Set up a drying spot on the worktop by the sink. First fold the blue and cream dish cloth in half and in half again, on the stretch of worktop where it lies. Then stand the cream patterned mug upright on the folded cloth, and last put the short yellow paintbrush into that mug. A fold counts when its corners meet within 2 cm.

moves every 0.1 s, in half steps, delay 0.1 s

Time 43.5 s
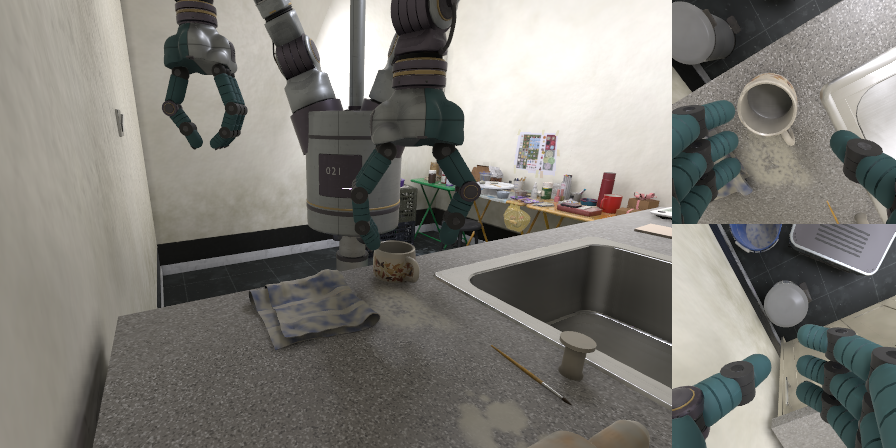C516 R424510464500600500600500502028t500471732i537527734m500527734r463527734e419346546 L533548401500600500600500494105t500568732i537434735m500435735r463434735e586381460

L483496528
L492498515
L498498506
hold
hold
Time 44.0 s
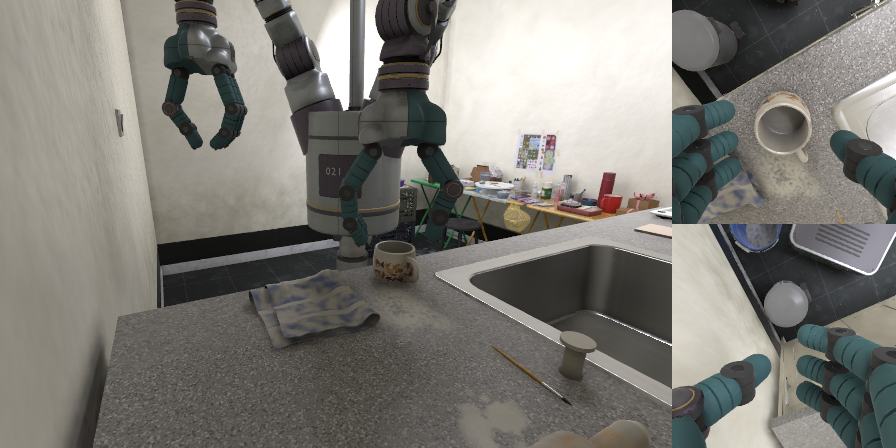C516 R424510464500600500600500502028t500471732i537527734m500527734r463527734e419346546 L529548407500600500600500494105t500568732i537434735m500435735r463434735e583379461

L492492493500508500500
L483488485498518499500
L476484476498526499500
L470482468498532499500
L469484462497536497500
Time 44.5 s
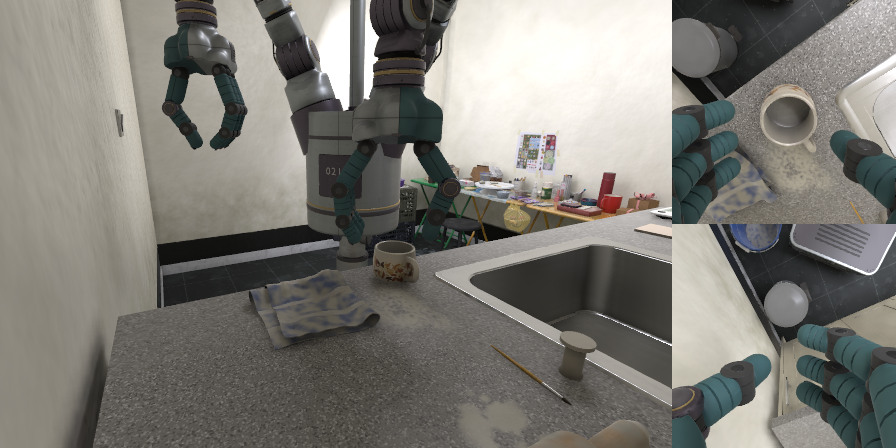C516 R424510464500600499600500502028t500471732i537527734m500527734r463527734e419346546 L526546404501600500598499482105t500568732i537434735m500435735r463434735e582380459

L468488461497538497500
L463490457497536497500
L459494456497536497500
L460500454494536498500
L460504454494538498500
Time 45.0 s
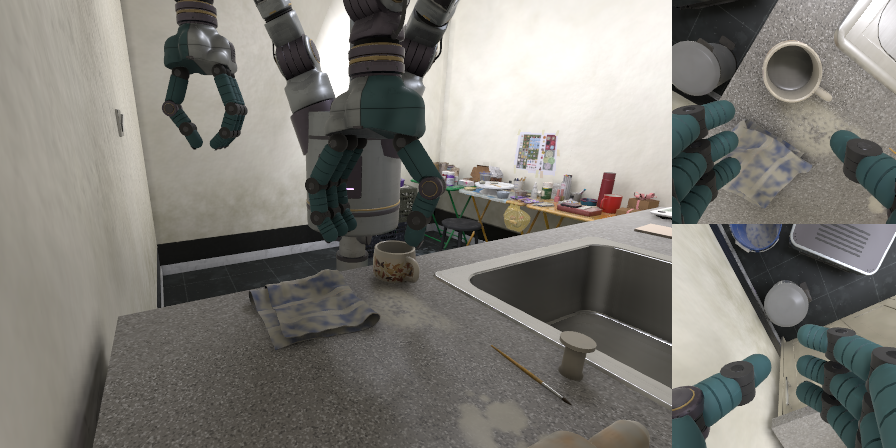C516 R424510464500600499600500502028t500471732i537527734m500527734r463527734e419346546 L517544392503600499586497449105t500568732i537434735m500435735r463434735e578388454

L459504453496538499500
L459506453496536499500
L459508453494536498500
L460510454494536498500
L468512464494532498500
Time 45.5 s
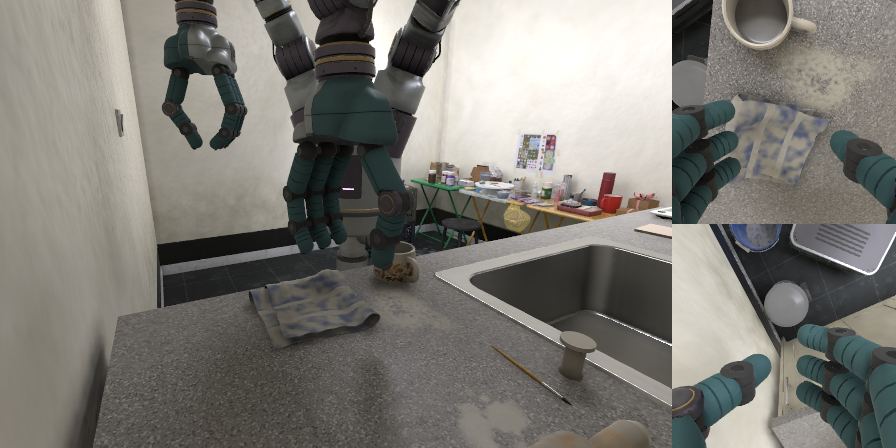C516 R424510464500600499600500502028t500471732i537527734m500527734r463527734e419346546 L506546378504600496562494421105t500568732i537434735m500435735r463434735e570399447

L477516475494524500500
L486522485494514500500e493534486
L492530493e493534486
L497538500e491530489
L497538503
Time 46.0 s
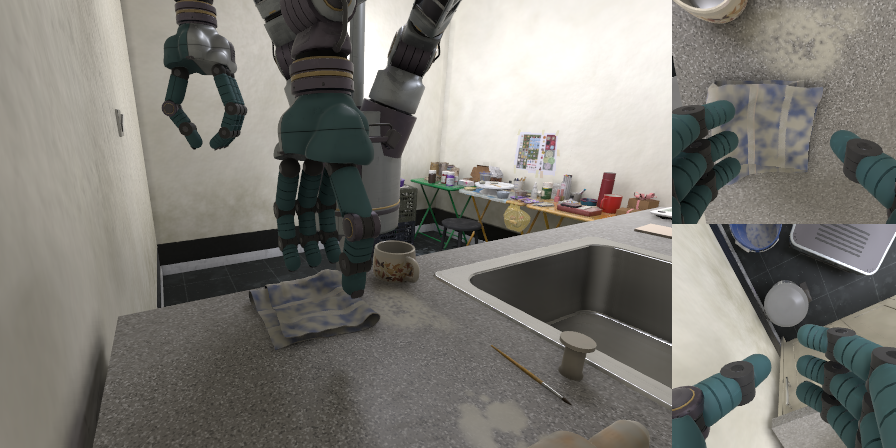C516 R424510464500600499600500502028t500471732i537527734m500527734r463527734e419346546 L500553371505600494545492411105t500568732i537434735m500435735r463434735e566408443

L498534506
L498526509
L498514511499500502500
L495504512
L497500513
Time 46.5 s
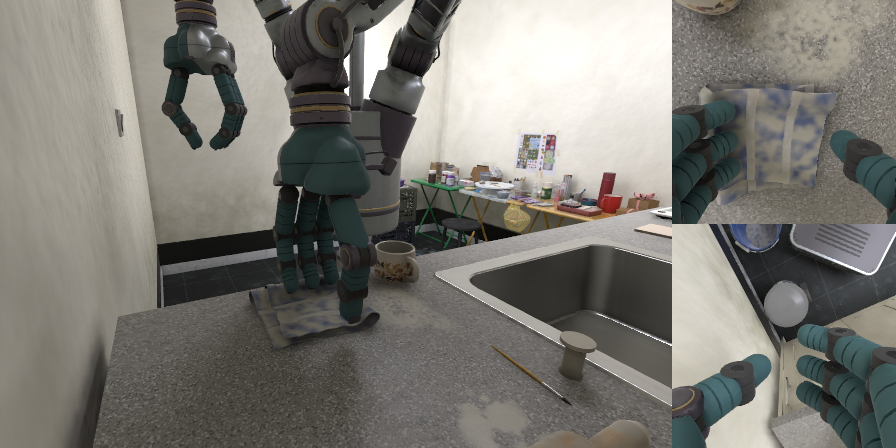C516 R424510464500600500600500502028t500471732i537527734m500527734r463527734e419346546 L499562373504600493545492411105t500568732i537434735m500435735r463434735e564412441

L495498514
L494498516
L494496513
hold
L499496504
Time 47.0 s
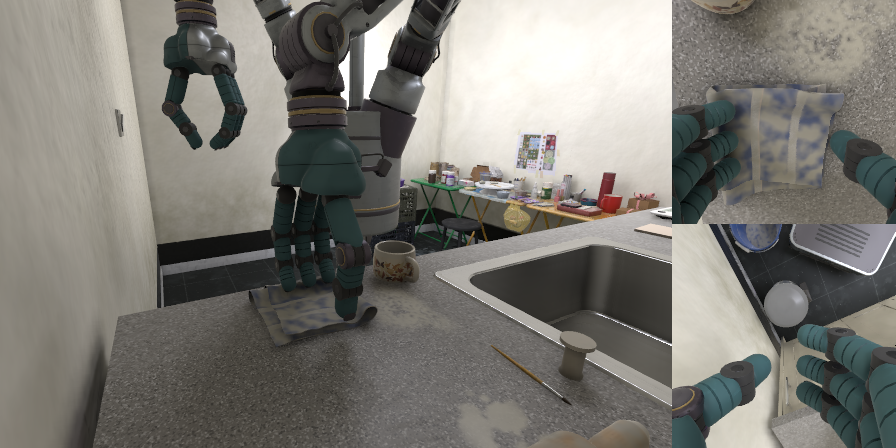C516 R424510464500600500600500502028t500471732i537527734m500527734r463527734e419346546 L497562376504600492546492411105t500568732i537434735m500435735r463434735e563411442

hold
hold
L500496506500498500500
L501498508500496500500
L499498510500494500500
L499498510500494500500
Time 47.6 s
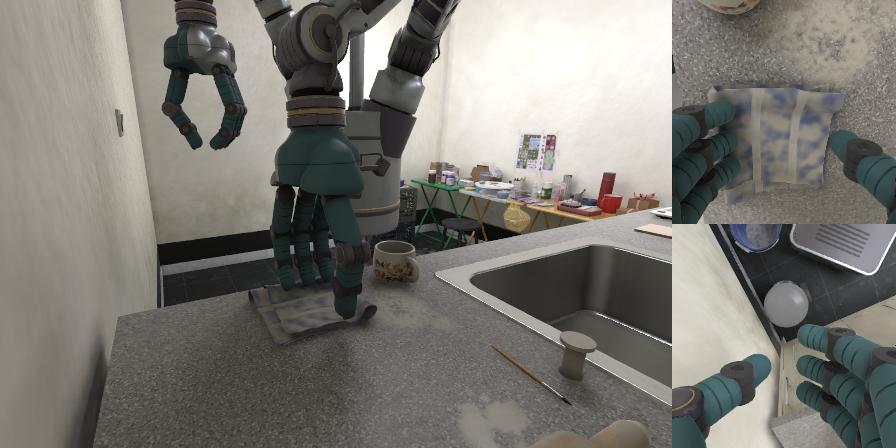C516 R424510464500600500600500502028t500471732i537527734m500527734r463527734e419346546 L497562377504600493547492412105t500568732i537434735m500435735r463434735e563411442

L499498510500496500500
L499498510500496500500
hold
L502496504500498500500
hold
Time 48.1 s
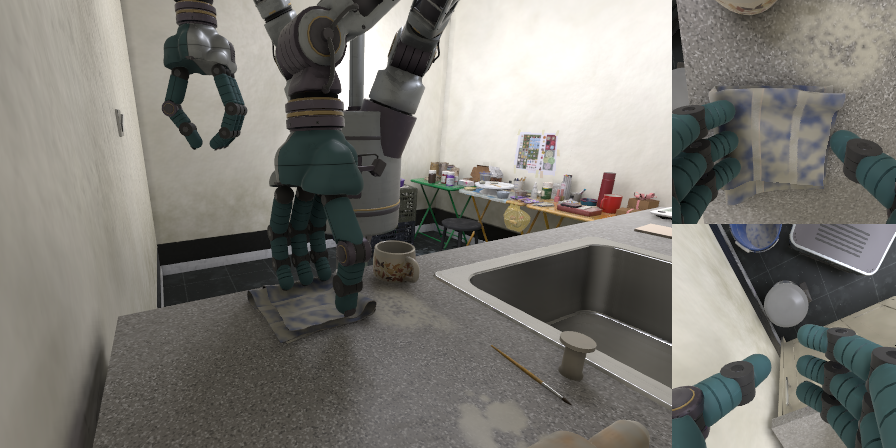C516 R424510464500600500600500502028t500471732i537527734m500527734r463527734e419346546 L496563378504600493550492414105t500568732i537434735m500435735r463434735e563410442

hold
L500482503
L500466503
L505452507500496500500
L512448511502490501500
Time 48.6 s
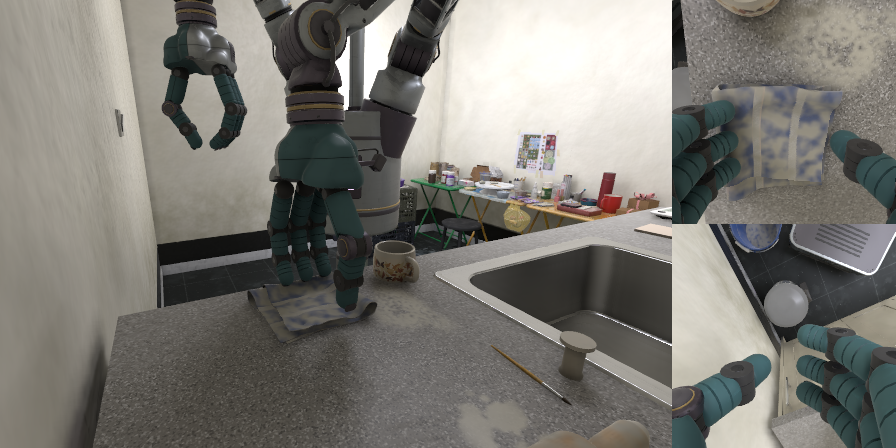C516 R424511464500600500600500502028t500471732i537527734m500527734r463527734e419346546 L497560378504600493551492414105t500568732i537434735m500435735r463434735e563407443

L518440516503480503500
L527436524503472503500
L538444533503468503500
L547458541505466504500
L549476541506464502500
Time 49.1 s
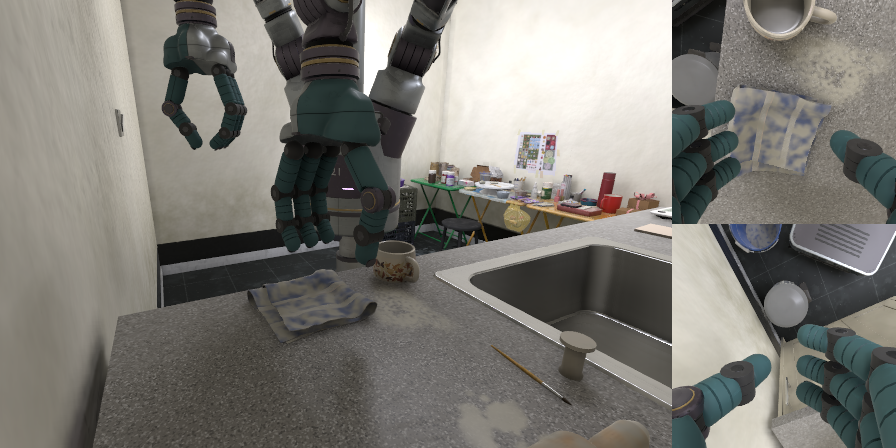C516 R424510464500600500600500502028t500471732i537527734m500527734r463527734e419346546 L502545384503600494567493426105t500568732i537434735m500435735r463434735e569394449

L551488542506464502500
L552496543506464502500e535484515
L556500549506464502500
L556500549506466502500
L554502548506468502500
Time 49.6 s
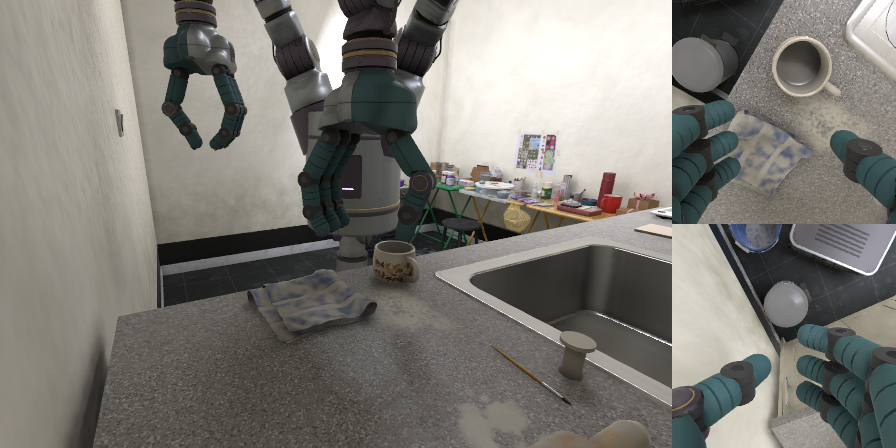C516 R424511464500600500600500502028t500471732i537527734m500527734r463527734e419346546 L516542395501600497589498454105t500568732i537434735m500435735r463434735e579384456

L547508541504474501500
L541516536503484500500
L530518526503494500500
L521516519
L509508511
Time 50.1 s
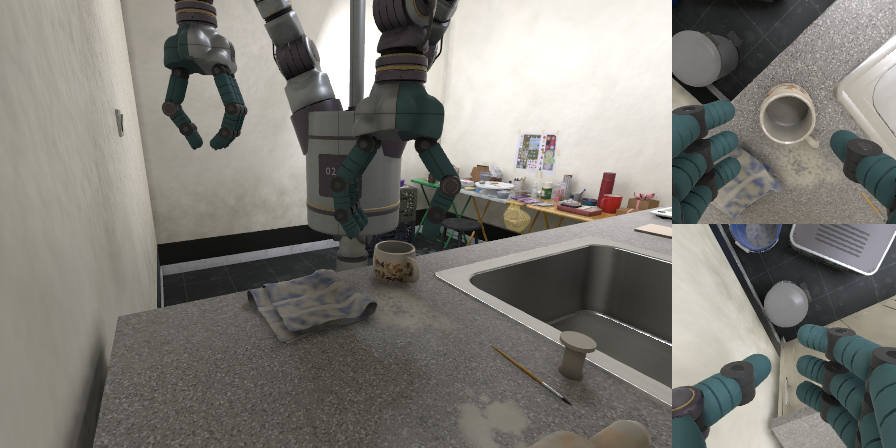C516 R424510464500600500600500502028t500471732i537527734m500527734r463527734e419346546 L528546406499600499596500473105t500568732i537434735m500435735r463434735e585379461

hold
hold
hold
L499514504
L499534504
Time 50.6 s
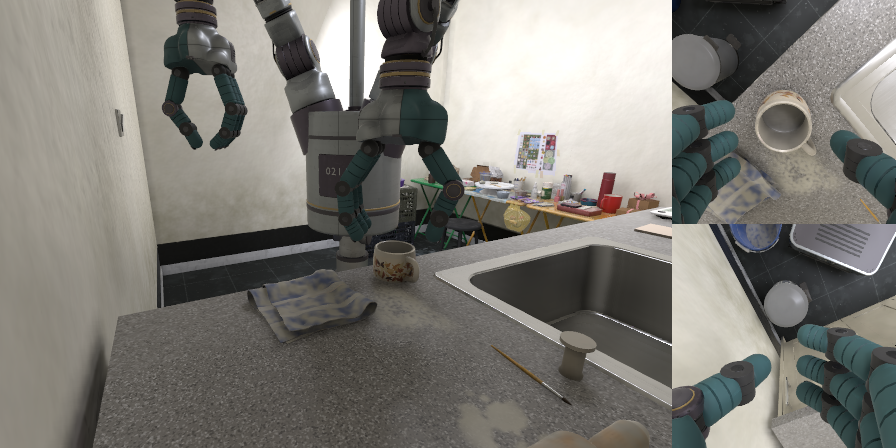C516 R424510464500600500600500502028t500471732i537527734m500527734r463527734e419346546 L529547407500600500596500472105t500568732i537434735m500435735r463434735e586380460

L499548504
L500548503
L500542503
L500532503
L500514503
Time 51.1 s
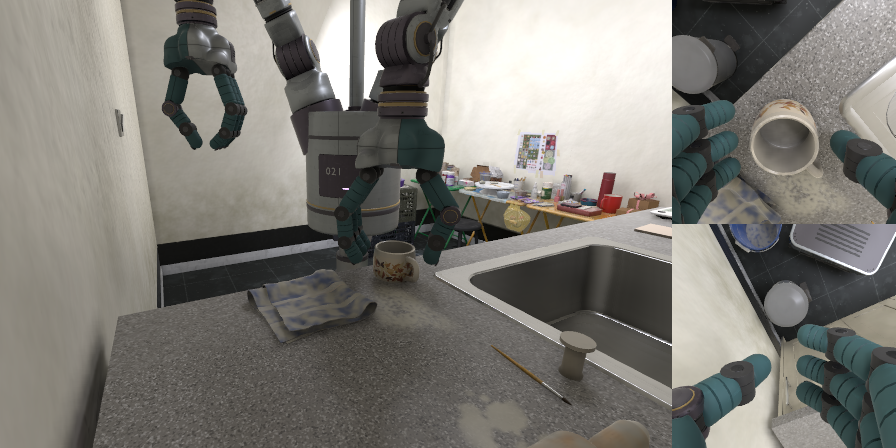C516 R424511464500600499600500502028t500471732i537527734m500527734r463527734e419346546 L529560407500600501596500472105t500568732i537434735m500435735r463434735e583387455

hold
hold
hold
L499498502t500497500i500503500m500503500r500503500
Lt500492500i500508500m500508500r500508500
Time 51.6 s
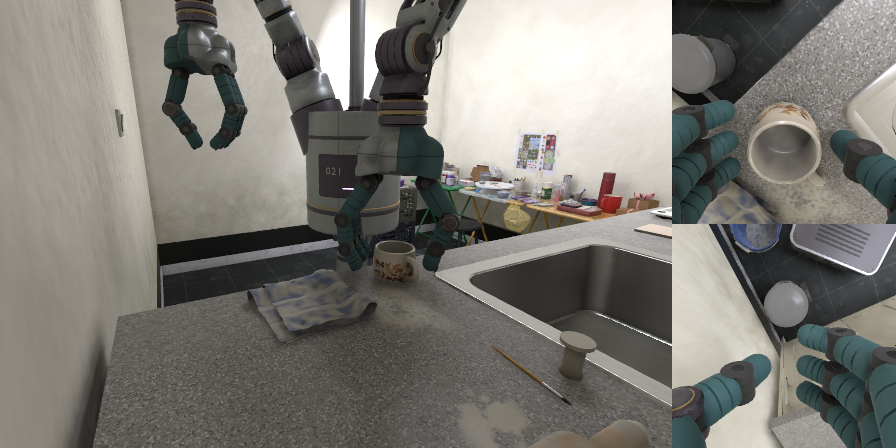C516 R424510464500600500600500502028t500471732i537527734m500527734r463527734e419346546 L529562407500600500596500472105t500568732i537434735m500435735r463434735e582388454

Lt500488500i500512500m500512500r500512500
Lt500488500i500512500m500512500r500512500
Lt500488500i500512500m500512500r500512500
Lt500488500i500512500m500512500r500512500
Lt500498500i500501500m500501500r500501500
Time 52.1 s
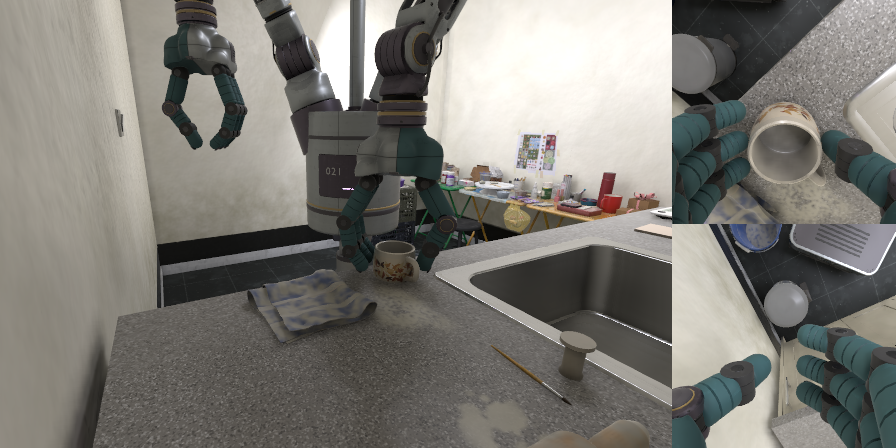C516 R424510464500600500600500502028t500471732i537527734m500527734r463527734e419346546 L529562407500600500596500472078t500555732i537448735m500448735r463448735e582388454

Lt500494498i500500499m500502499r500500499
Lt500489497i500502499m500506498r500502499
Lt500485496i500506498m500509498r500505498
Lt500487497i500505499r500505499
Lt500486497i500506499m500515498r500506499
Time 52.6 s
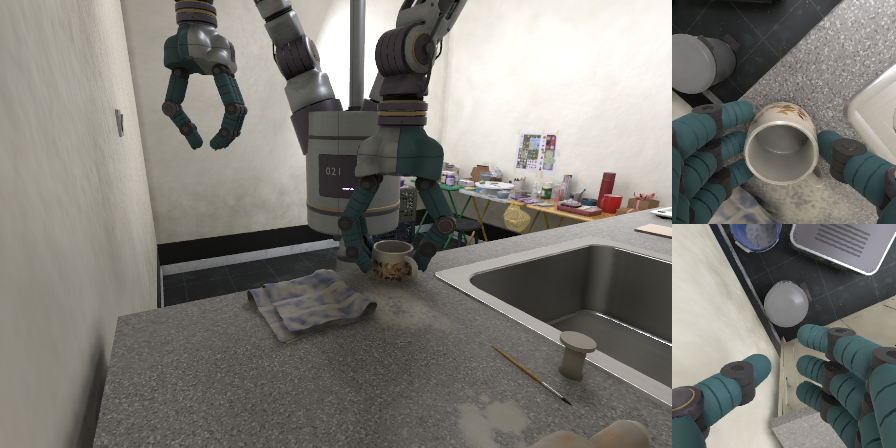C516 R424510464500600500600500502028t500471732i537527734m500527734r463527734e419346546 L529562407500600500596500472073t500549731i537456733m500448735r463455733e582388454

Lt500487498
Li500504500m500517498r500504500
Lt500487498i500504500m500519497r500503500
L500494503m500520497
L499480502
L496464499
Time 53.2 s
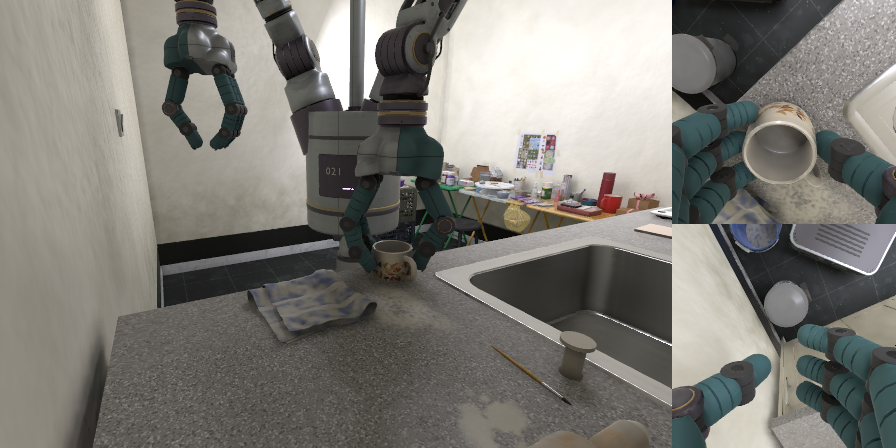C516 R424510464500600500600500502028t500471732i537527734m500527734r463527734e419346546 L529562407500600500596500472072t500548731i537460733m500447735r463461733e582388454

L488444492
L481434486
L466438472e494498500
L449454461
L436474449
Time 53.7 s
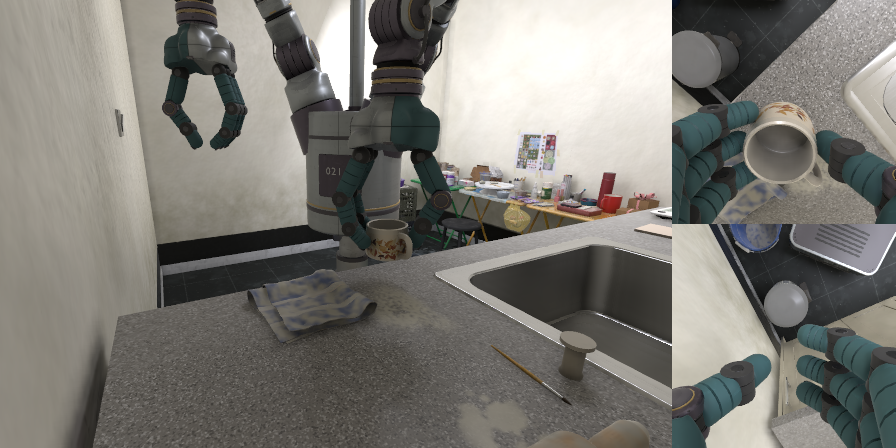C516 R424510464500600500600500502028t500471732i537527734m500527734r463527734e419346546 L524549403499600500596500472072t500548731i537460733m500447735r463462733e583383458

L427490441
L423496440
L427498441
L433502446
L442510454
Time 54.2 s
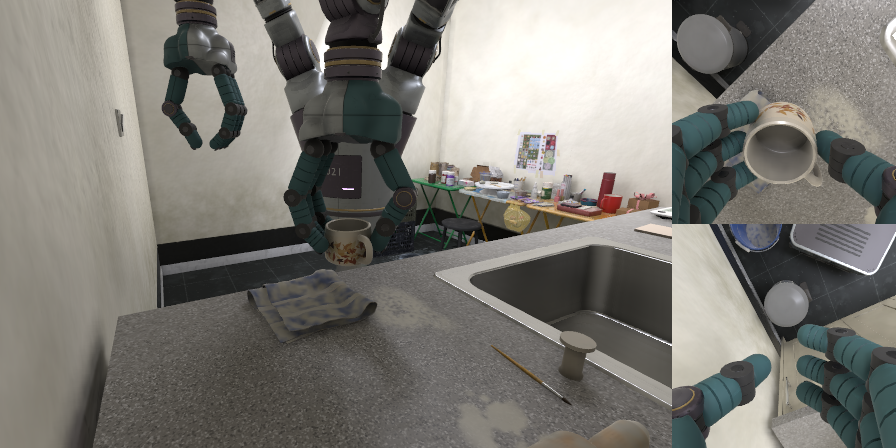C516 R424511464500600499600500502028t500471732i537527734m500527734r463527734e419346546 L505546387500600502596500472072t500548731i537460733m500447735r463462733e570393449

L454518465
L467524474
L479532481
L486536488
L492534493
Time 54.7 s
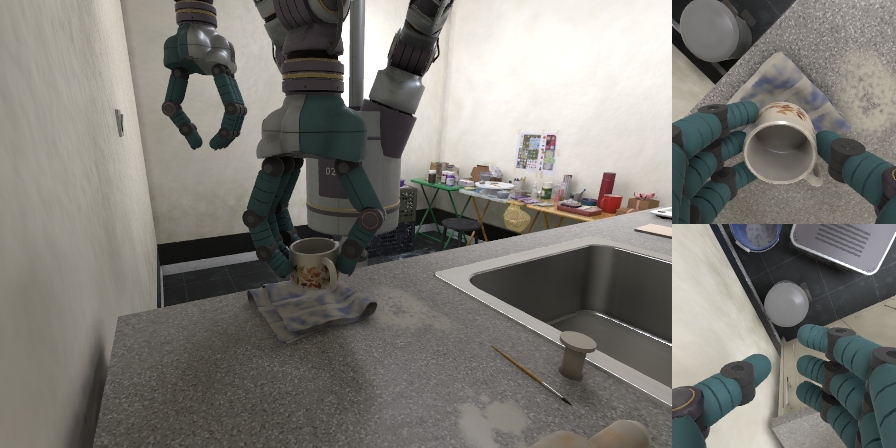C516 R424510464500600499600500502028t500471732i537527734m500527734r463527734e419346546 L493552378500600502596500472072t500548731i537460733m500447735r463462733e559405444

L497526497
L498512499
hold
hold
hold
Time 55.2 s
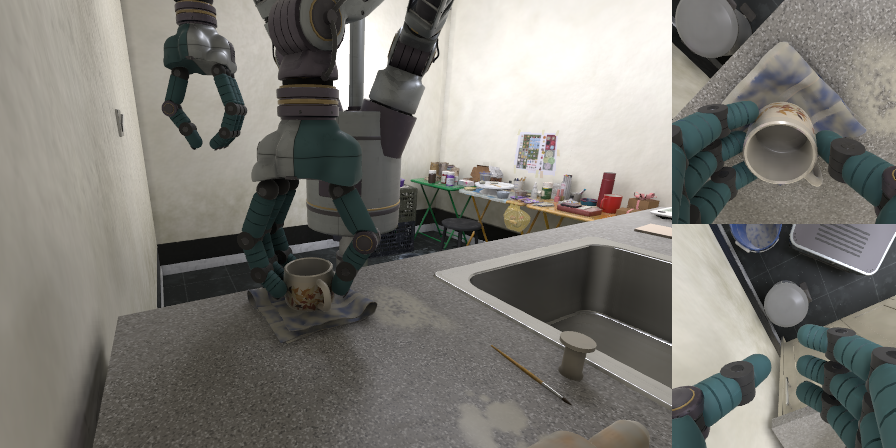C516 R424510464500600499600500502028t500471732i537527734m500527734r463527734e419346546 L492559376500600500596500472072t500548731i537460733m500447735r463462733e557409442

hold
hold
hold
L503496503
hold
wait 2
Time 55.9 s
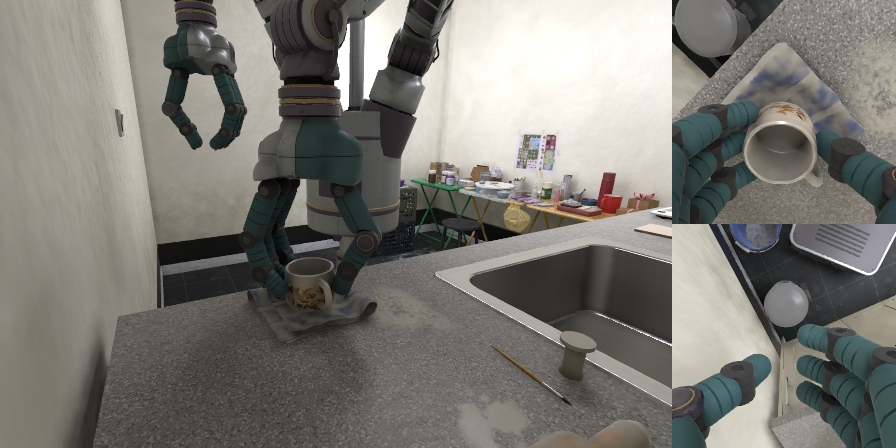C516 R424510464500600500600500502028t500471732i537527734m500527734r463527734e419346546 L492559376500600500596500472072t500548731i537460733m500447735r463462733e558409442

hold
L500500503
L500504503
L502506501
L502504501
L502504501
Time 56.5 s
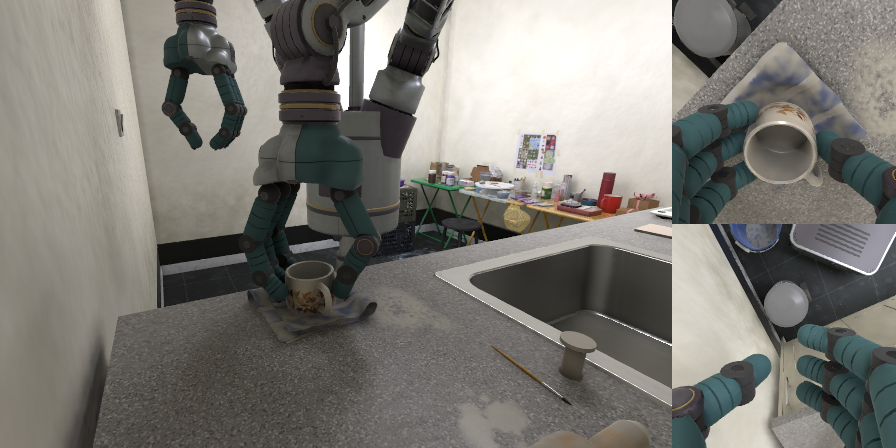C516 R424510464500600500600500502028t500471732i537527734m500527734r463527734e419346546 L492561376500600500596500472072t500548731i537460733m500447735r463462733e557410442

L500504503
L500494503
hold
hold
hold
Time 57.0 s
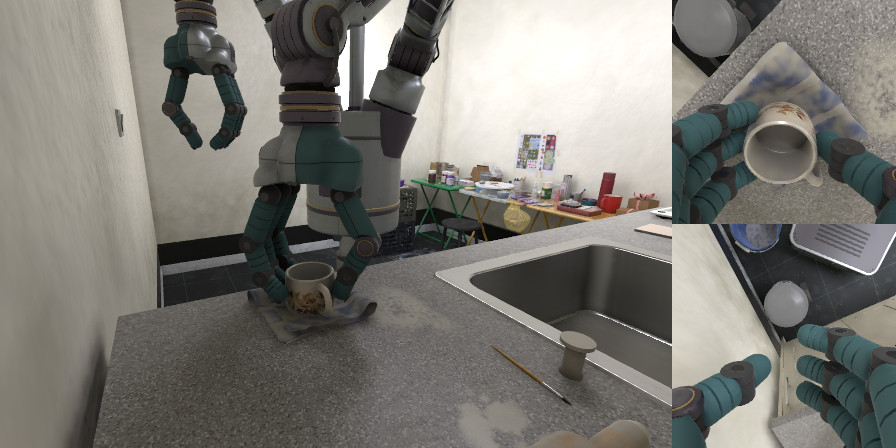C516 R424510464500600500600500502028t500471732i537527734m500527734r463527734e419346546 L492561376500600500596500472072t500548731i537460733m500447735r463462733e557410442

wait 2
L502498501t500490498m500515497
Lt500497499i500501500m500505499
Lt500501500i500499500m500499500r500499500
Lt500501500i500498500m500499500r500498500
Lt500502500i500497500m500498500r500497500
Lt500502500i500497500m500498500r500497500
L500496503t500506500i500492500m500495500r500492500
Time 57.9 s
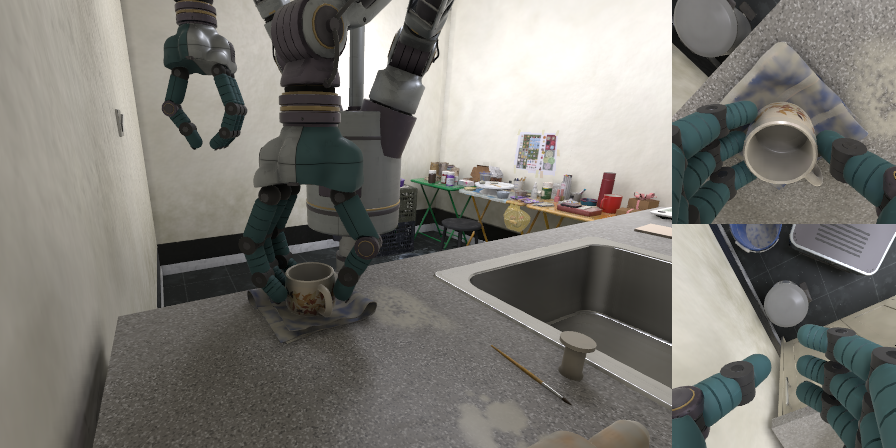C516 R424510464500600500600500502028t500471732i537527734m500527734r463527734e419346546 L492561376500600500596500472077t500550732i537459733m500445735r463460733e557410442

Lt500512500i500485501m500490500r500484501
Lt500513501i500483501m500489500r500482502
Lt500509500m500494499r500486501
Lt500505500i500493500m500499499
Lm500503500r500497500
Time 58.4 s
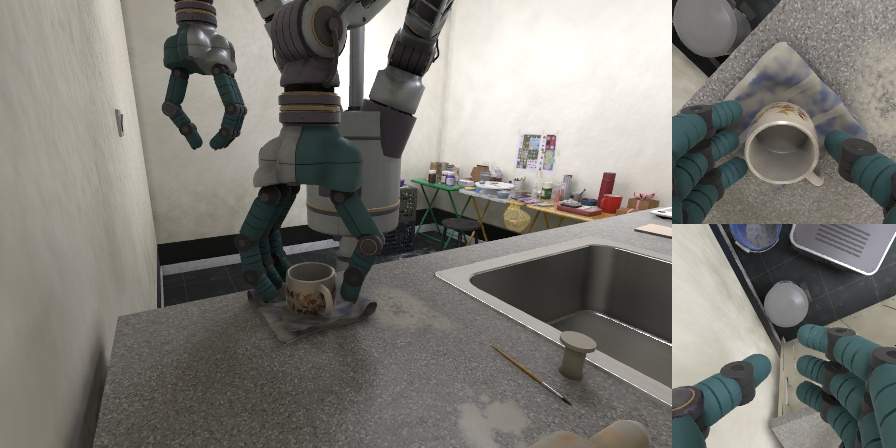C516 R424510464500600500600500502028t500471732i537527734m500527734r463527734e419346546 L492561376500600500596500472099t500562732i537441734m500435735r463442734e557410442

L502494501m500503500
L502480501
L500462503
L500442503
L502428501
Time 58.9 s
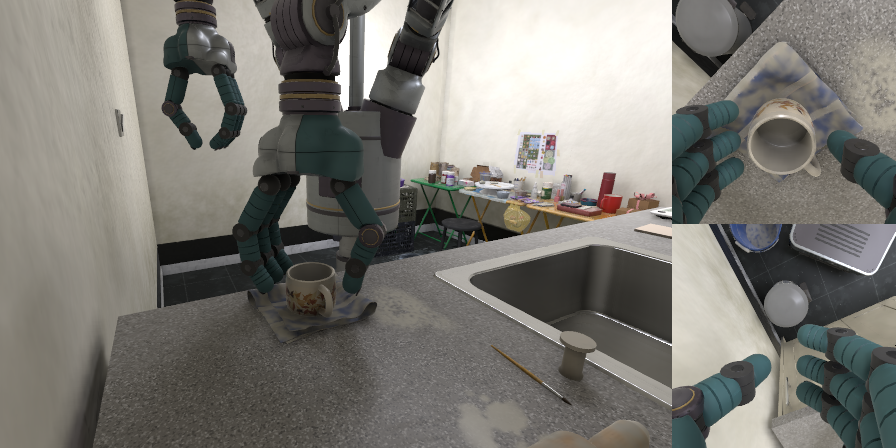C516 R424511464500600500600500502028t500471732i537527734m500527734r463527734e419346546 L492556376500600500596500472098t500564732i537439734m500438735r463439734e558407443

L507418498
L511418496
L522426490
L529440485
L526456486
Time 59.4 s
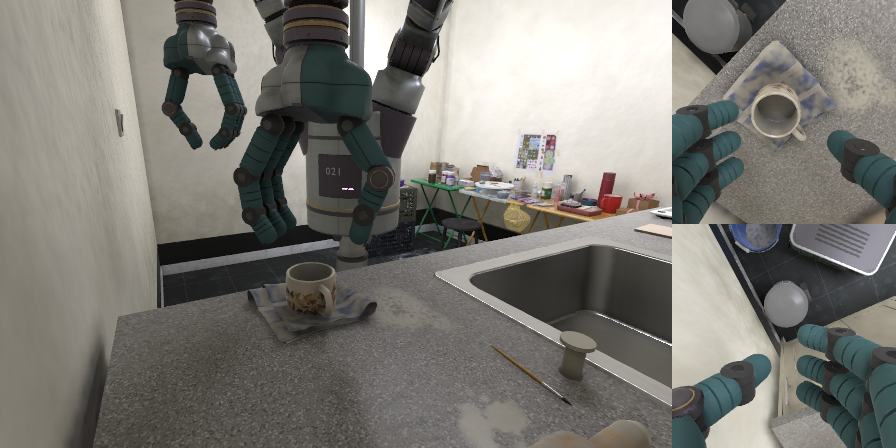C516 R424510464500600500600500502028t500471732i537527734m500527734r463527734e419346546 L496536374500600499596500472098t500564732i537438734m500438735r463439734e562396448

L518470492
L510484498
hold
hold
L502498501
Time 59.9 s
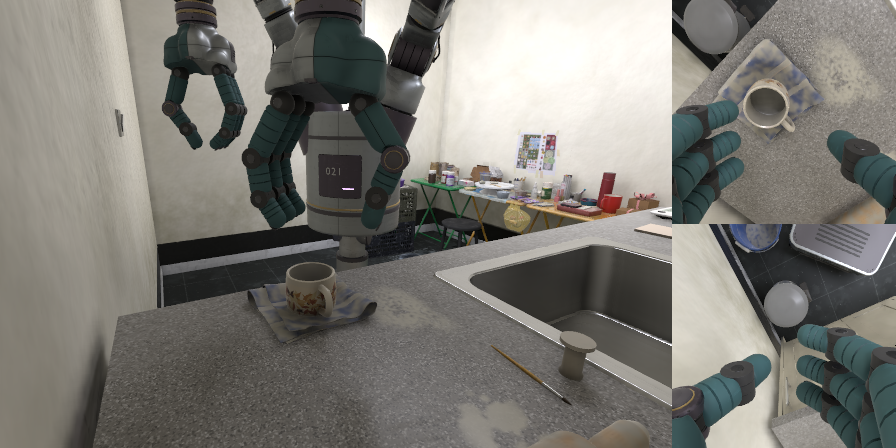C516 R424510464500600500600500502028t500471732i537527734m500527734r463527734e419346546 L499531373499600500596501472098t500564732i537438734m500438735r463439734e565394449

Li500499500r500499500
Lt500508503i500486502m500492502r500486502
L500496503t500524505i500457501m500475504r500458501
Lt500544503i500431492m500457502r500431492
Lt500544499i500426479m500456498r500425479
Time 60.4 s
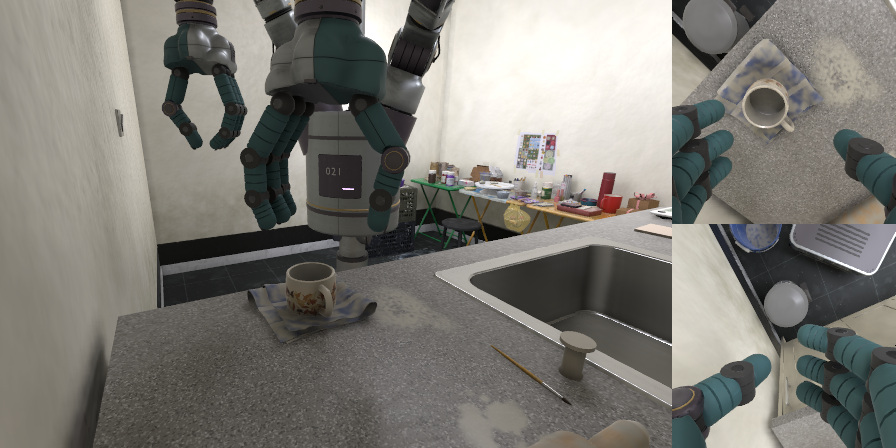C516 R424510464500600500600500502028t500471732i537527734m500527734r463527734e419346546 L499531372500600500596500472128t500578736i537411737m500422738r463412737e564394449

Li500446476m500470496r500445476
Lt500516496i500471483
Lt500510497i500487491r500485490
Li500491494r500491493
L502496501t500497499i500492494m500502500r500493494
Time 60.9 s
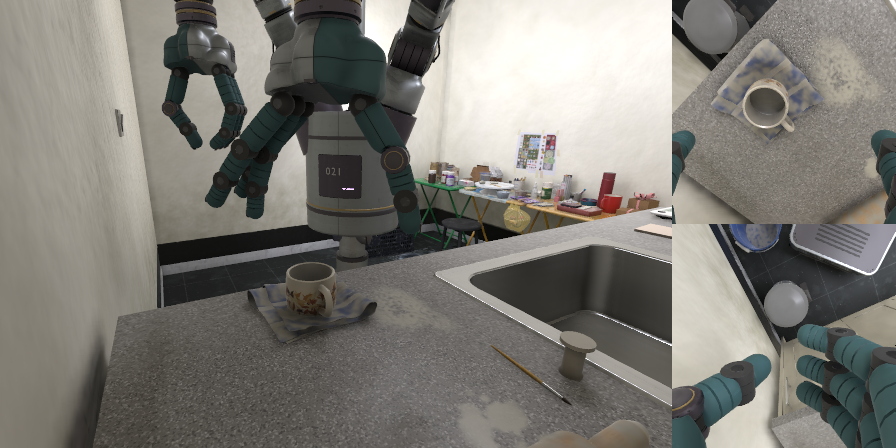C516 R424510464500600500600500502028t500471732i537527734m500527734r463527734e419346546 L499531372500600500596500472202t500618733i537343712m500384735r463340710e564394449

L508496497500498500500t500488500m500508500
L515496492m500511500
L525498487t500491499m500510499
L531498482t500493499m500510499
L537496476500498500500t500494499m500511499
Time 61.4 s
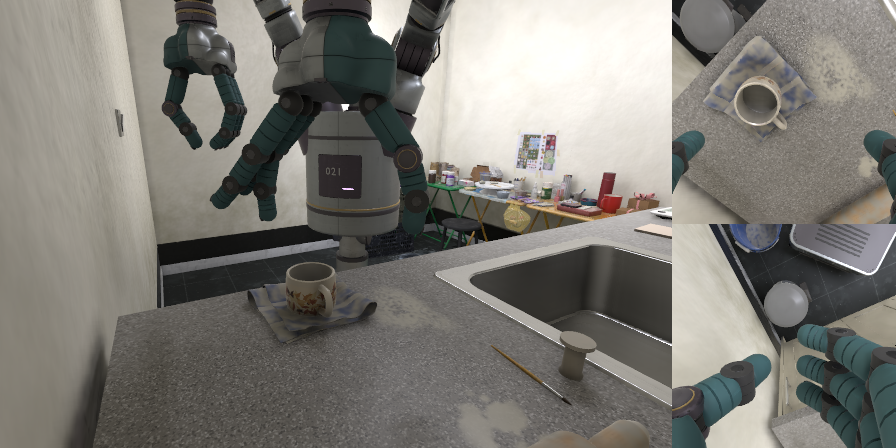C516 R424510464500600499600500502028t500471732i537527734m500527734r463527734e419346546 L503531370500600500596500473181t500606732i537336707m500397735r463342712e565395448

L541496472t500494500m500512500
L548498470t500493500m500512500
L552498468498498499500t500492500m500513500e519526490
L552496466498496499500t500492500m500512500
L553498464t500492499m500512500
